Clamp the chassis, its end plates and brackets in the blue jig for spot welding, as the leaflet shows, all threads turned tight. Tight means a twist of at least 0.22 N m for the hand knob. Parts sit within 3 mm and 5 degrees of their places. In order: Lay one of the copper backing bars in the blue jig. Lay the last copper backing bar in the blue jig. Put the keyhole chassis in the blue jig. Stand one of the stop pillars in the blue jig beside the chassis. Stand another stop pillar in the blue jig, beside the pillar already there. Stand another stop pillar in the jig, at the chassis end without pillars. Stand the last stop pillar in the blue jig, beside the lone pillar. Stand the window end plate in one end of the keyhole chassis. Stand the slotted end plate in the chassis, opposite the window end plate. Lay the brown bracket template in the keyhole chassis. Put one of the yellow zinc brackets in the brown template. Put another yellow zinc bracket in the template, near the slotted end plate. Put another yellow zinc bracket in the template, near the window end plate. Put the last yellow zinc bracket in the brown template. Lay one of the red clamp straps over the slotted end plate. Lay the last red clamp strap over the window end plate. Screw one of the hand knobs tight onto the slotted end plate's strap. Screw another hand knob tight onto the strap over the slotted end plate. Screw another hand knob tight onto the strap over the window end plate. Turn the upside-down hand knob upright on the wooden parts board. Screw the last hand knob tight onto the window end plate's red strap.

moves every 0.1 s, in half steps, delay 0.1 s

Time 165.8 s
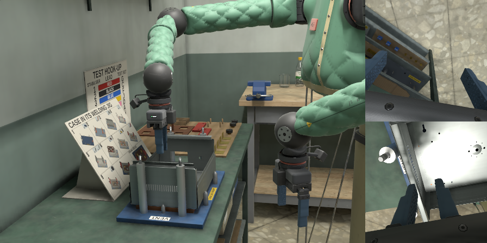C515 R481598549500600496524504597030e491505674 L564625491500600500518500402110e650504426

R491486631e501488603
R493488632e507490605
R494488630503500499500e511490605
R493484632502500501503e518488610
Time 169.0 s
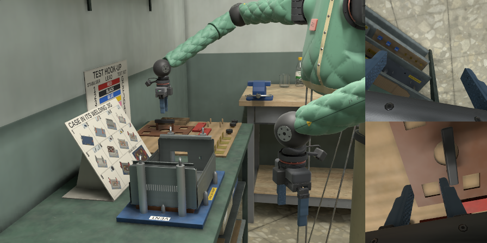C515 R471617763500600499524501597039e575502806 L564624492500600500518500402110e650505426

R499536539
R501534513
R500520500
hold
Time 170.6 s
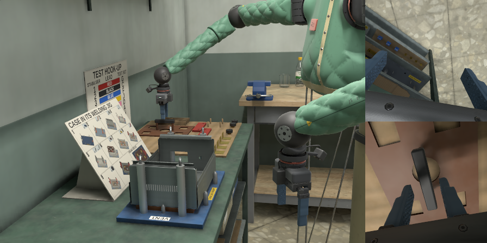C515 R470627773500600500524500597039e573504805 L564624492500600500518500402110e651505426

R501518498
R503518499
R503516499
R503514499
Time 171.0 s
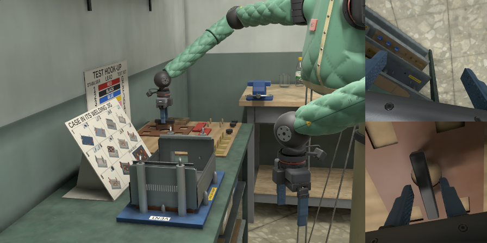C515 R470633773500600500524500597039e571505804 L564624492500600500518500402110e650505426

R503512499e477500488
R503508499
hold
hold
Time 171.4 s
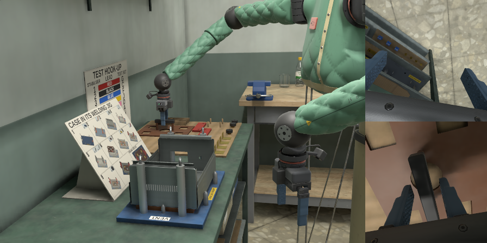C515 R470636772500600499524501597039e568505803 L564624492500600500518500402110e650504426

R503494499502500501461
hold
R504496500
hold
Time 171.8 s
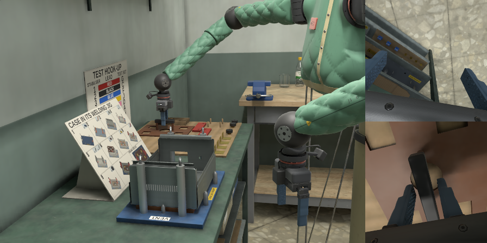C515 R470635772500600500524500597022e568505803 L564624492500600500518500402110e650504426

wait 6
R502498501
hold
hold
R503478499
R503454493500502500500
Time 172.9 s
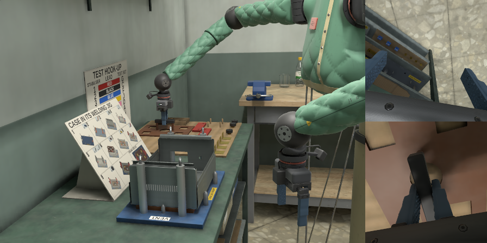C515 R471635773500600500524500597018e569505803 L564624492500600500518500402110e650504426

R506432466500508500500
R510424432500514500500
R513426401500522500500
R515438385500526500500
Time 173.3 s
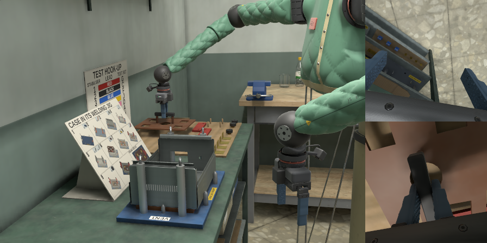C515 R471623764500600501531500595018e573503805 L564624492500600500518500402110e650504426

R516444372498526499500e463490484
R516446374498526499500e457490479
R516446378500528500500e452494475
R517444376500528500500e448488473
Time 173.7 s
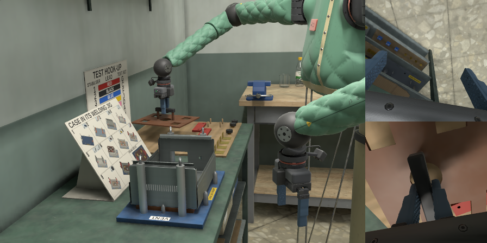C515 R474612738500600500550500586018e569501803 L564625492500600500518500402110e650505426

R518446377499526502500
R518444373499526502500
R519448375498526499500
R517446376498526499500e424488449
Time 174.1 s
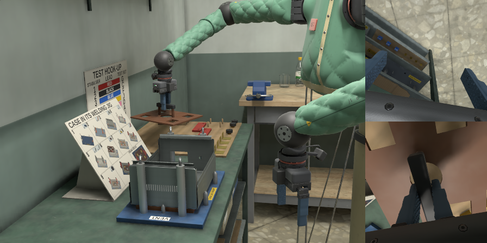C515 R476602712499600501567500575018e559499798 L564624492500600500518500402110e651505426

R517446376500526500500e422482444
R517444376500528500500e420482439
R518448377498526499500e421486435
R519446375498526499500e418486427
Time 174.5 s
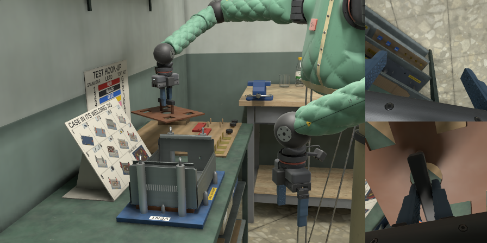C515 R479592687500600500580500559018e545496789 L564625491500600500518500402110e650504426

R519452375500528500500e415484420
R518458377500528500500e417488414 Le485500500
R518470373500528500500e415494404
R517478370499528502500e416498396 Le489506500
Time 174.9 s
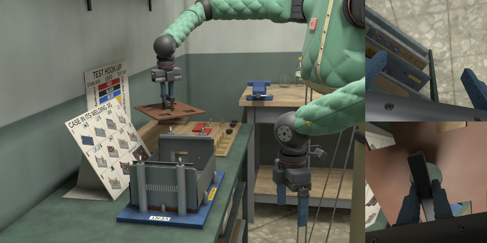C515 R481584663500600501590499544018e529493775 L564624491500600500518500402110e650504426

R517484370499528502500e420498393
R518492373498528499500e424500384
R520500374498528499500e430510380
R518496373500530500500e435508378
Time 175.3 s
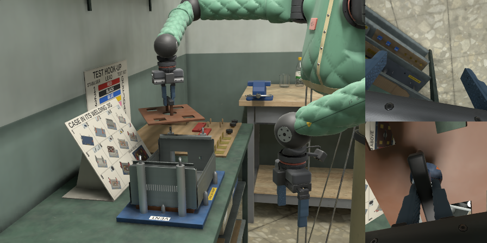C515 R484582632501600500598499521018e512492754 L564625491500600500518500402110e650504426

R519492371499530502500e441510374
R518494373499528502500e448508373
R521498372500528500500e454518369
R517492370498530499500e461512368
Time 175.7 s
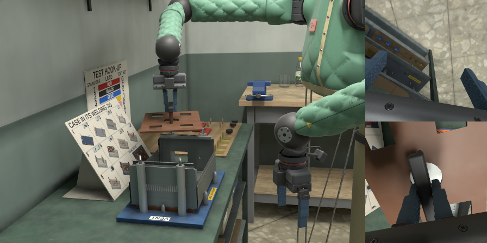C515 R487582608500600501600500502018e500493730 L564625491500600500518500402110e651505426

R518498377498528499500e469516371 Le483500499
R516496387499524502500e476516379
R512514416499518502500e484520401
R509542454500512500500
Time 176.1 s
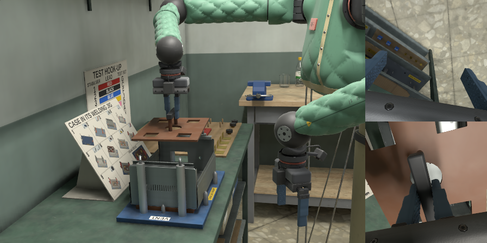C515 R489582579500600501598500480018e493495704 L564624491500600500518500402110e651504426

R505548483498506499500
R501538498
R502522505
hold
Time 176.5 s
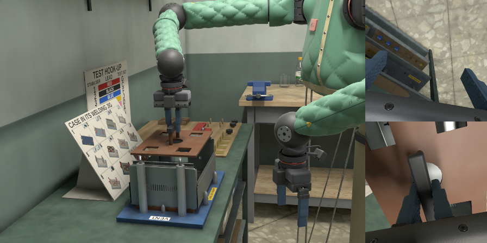C515 R490592575501600500597500476018e492501697 L564625491500600500518500402110e651504426

R502494501
hold
hold
hold
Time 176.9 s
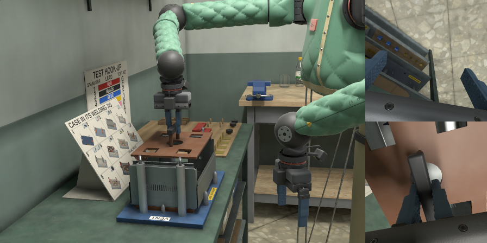C515 R490592574500600500597500476018e492502696 L564625491500600500518500402110e651504426

R501494507
R500494509
hold
hold
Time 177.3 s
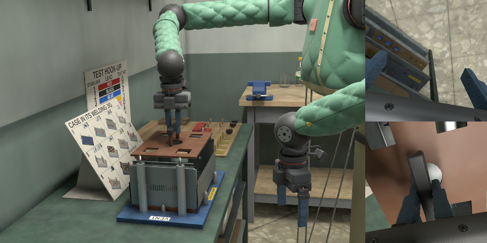C515 R490592575500600500597500476018e492502697 L564625491500600500518500402110e651504426

hold
R502496501
R504500502
R503502503
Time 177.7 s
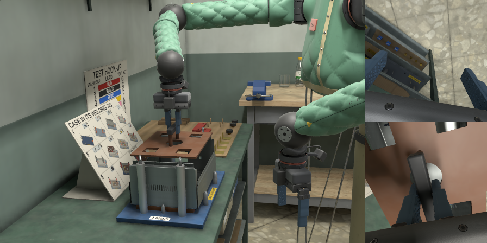C515 R490592575500600500597500476018e492502697 L564625491500600500518500402110e651504426

R503504503
R501504503
R503506503
R503506503
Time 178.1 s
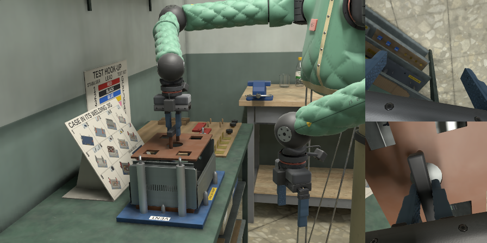C515 R490594575500600500597500476018e492503697 L564625491500600500518500402110e651504426

R503506503
R501504503
hold
R501498503
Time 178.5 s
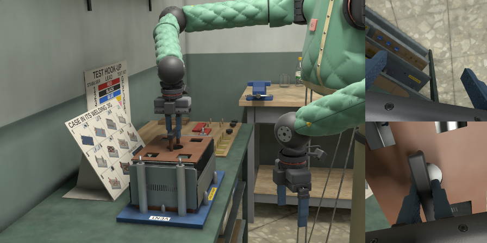C515 R490596575500600500597500476018e492504697 L564625491500600500518500402110e651504426

hold
hold
R501512503e499508482
R503534503
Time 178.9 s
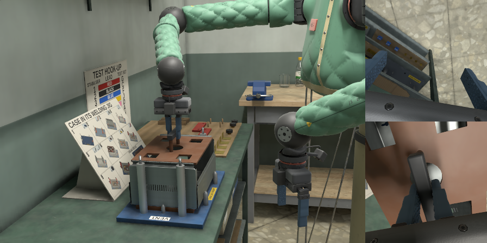C515 R490597575500600500597500476018e492505697 L564625491500600500518500402110e651504426

R503550503
R502556501
R502558501
R503558503e503540477
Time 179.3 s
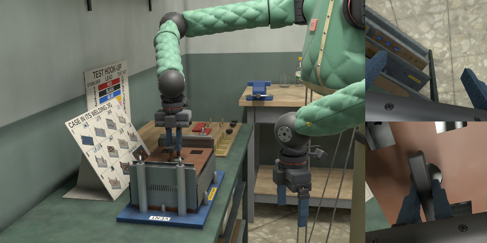C515 R490609575500600500597500476018e492510695 L564625491500600500518500402110e651504426

R505558504e503536477
R503556503e504538476
R503552503e505540478
R501544503e504534480
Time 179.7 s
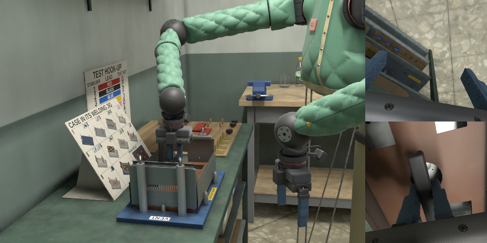C515 R490622575501600500597500476018e493517693 L564625491500600500518500402110e651504426

R501532503
R503522503
R503506503
R501498503
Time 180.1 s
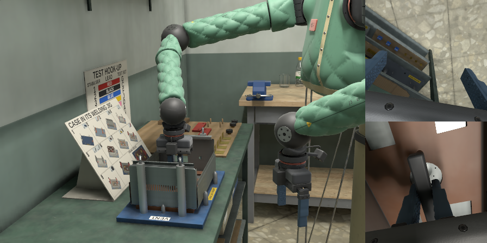C515 R490629575500600500597500476018e493522691 L564625491500600500518500402110e651505426

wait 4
R502496501
hold
hold
hold
